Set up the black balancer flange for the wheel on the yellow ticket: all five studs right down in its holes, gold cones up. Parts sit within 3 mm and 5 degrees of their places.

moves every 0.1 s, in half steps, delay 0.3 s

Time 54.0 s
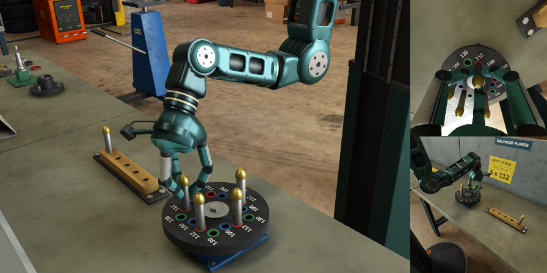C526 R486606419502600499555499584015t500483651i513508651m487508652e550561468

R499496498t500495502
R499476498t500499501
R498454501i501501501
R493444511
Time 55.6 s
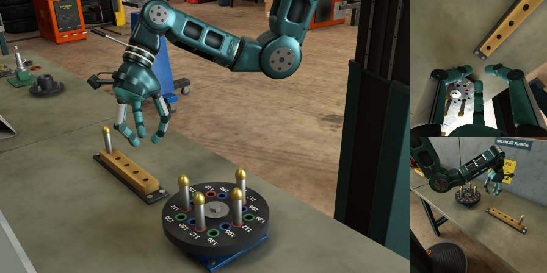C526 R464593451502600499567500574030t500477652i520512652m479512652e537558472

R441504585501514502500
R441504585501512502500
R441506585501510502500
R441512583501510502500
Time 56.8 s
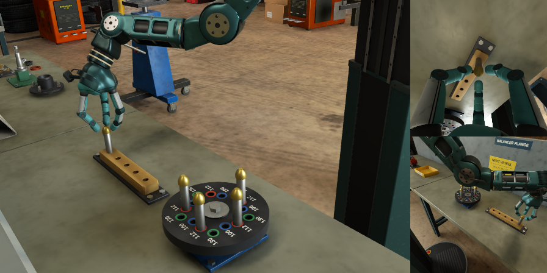C526 R432607497501600499581500559030t500477652i520512652m479512652e509543489

R500504500
hold
hold
Rt500502500i498499500m502499500
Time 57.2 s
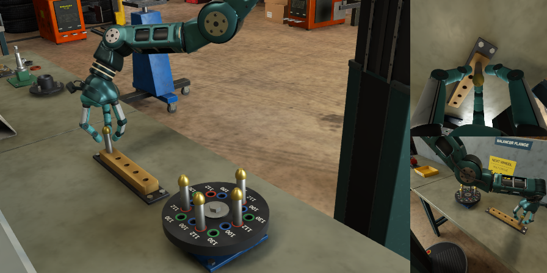C526 R432613497500600500581500559030t500477652i520512652m479512652e508542490

Rt500505500i496498500m504498500
Ri496497500
Rt500505500i496497500m504497500
Rt500505500i495497500m504497500
Rt500505500m504497500
Rt500505500i495497500m505497500
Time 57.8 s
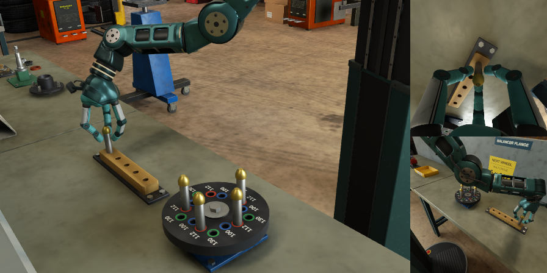C526 R432613497500600500581500559023t500481652i517510653m482510652e509543490

Rt500499500i499500500m505497500
Rt500507497i491495495m508495496
Rt500519489i477486483m522487484
Rt500524486i471483478m527484478
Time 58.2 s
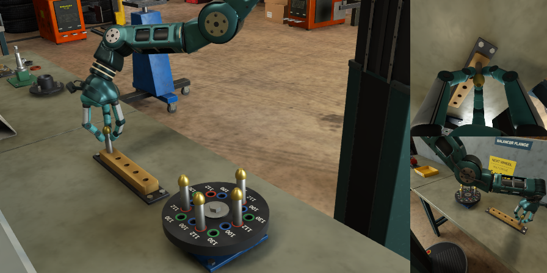C526 R432613497500600500581500559015t500485653i514508653m486508653e509543490

Ri472484479
R500494500m526485481
R500472500
R500446497i473484480
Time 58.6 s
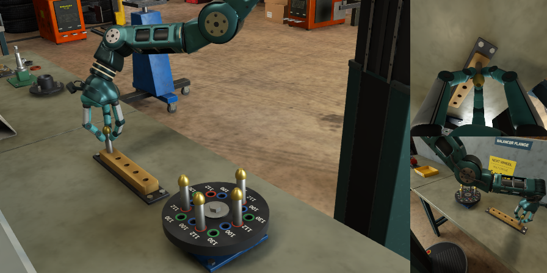C526 R432613497500600500581500559011t500486652i512507652m488507652e509543490

R508428491
R523422478500496500500t500524486i471483478m527484479
R544432456500492500500t500526483i468481474m530482475
R563448438502490499500t500529481i466479470m533481471
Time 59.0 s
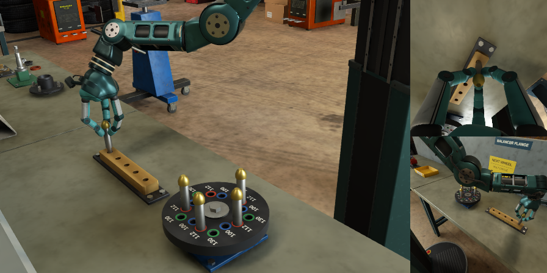C526 R432608497500600500581500559011t500486652i512507652m489507652e510543489

R576468426502488499500t500530479i464479467m534480468
R580482421499488498500i464479468
R580492418499486498500m534480469
R580498418499486498500
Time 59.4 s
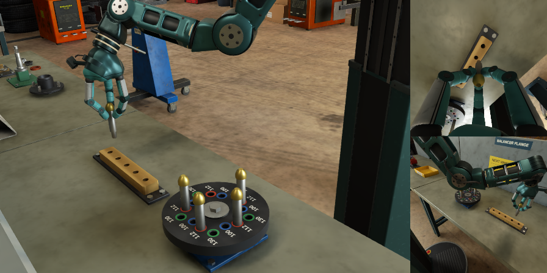C526 R440594489499600500578500562010t500486652i512507652m489507652e517550485

R581500419499484498500
R581502419499484498500
R578500419500486500500
R580500421500486500500
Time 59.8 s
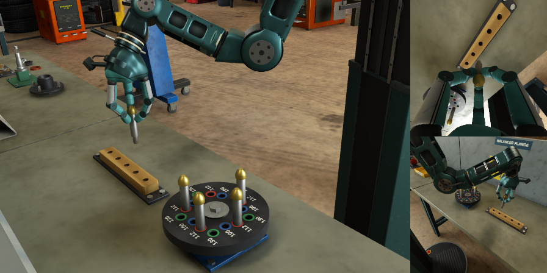C526 R457591472499600500572500570010t500486652i512507652m489506652e532557478

R580500421499486498500
R580500421499486498500
R577500420499488498500i465478468
R575504424499490498500i465478468
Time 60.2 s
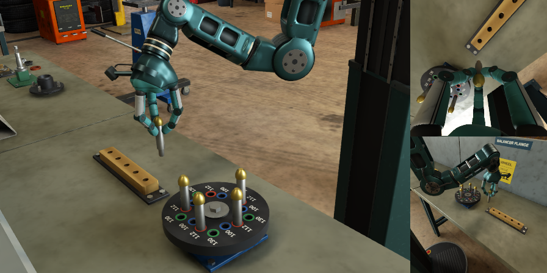C526 R472592457499600500565500576010t500487652i512507652m489506652e546561473

R566510435499492498500i465478468
R553518448i465478468
R533528467i465478468
R516532484i465478468
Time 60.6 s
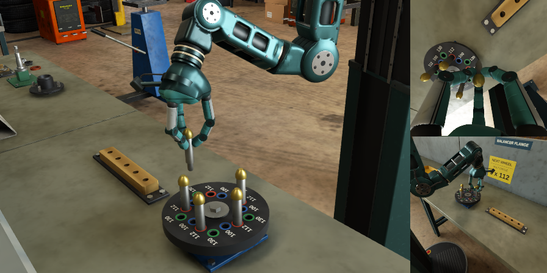C526 R490592439500600500557500582010t500487652i512507652m489506652e557562473

R503522495i465478468
R502512499i465478468
Ri465478468
R500500500i465478468
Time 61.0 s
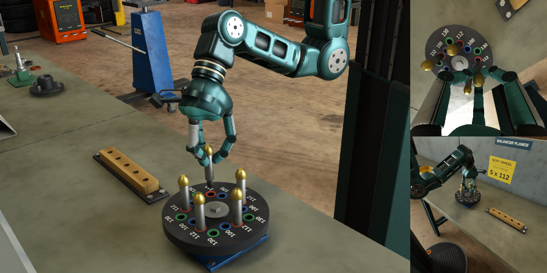C526 R498597431500600500555500583010t500487652i512507652m489506652e563562475

Ri465478468
Ri465478468
Ri465478468
R500502500501500502500i465477468
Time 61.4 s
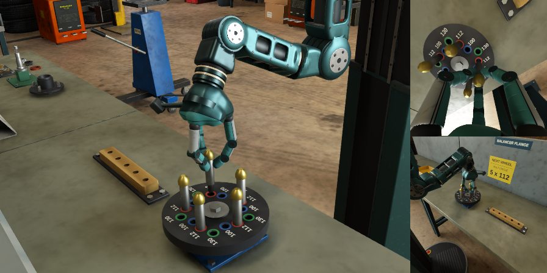C526 R498599431500600500555500583010t500487652i512507652m489506652e563562476

R502504499503500503500i465477468
R502508499i465477468
R500510500i465477468
R501512502i465477468
R500510500i465477468
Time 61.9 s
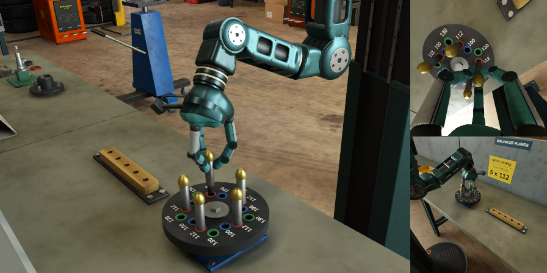C526 R498600431499600501555500583010t500487652i512507652m489506652e564562476

R500510500i465477468
R501512502i465477468
R501512502t501530480i465477468
R501512502i465477468
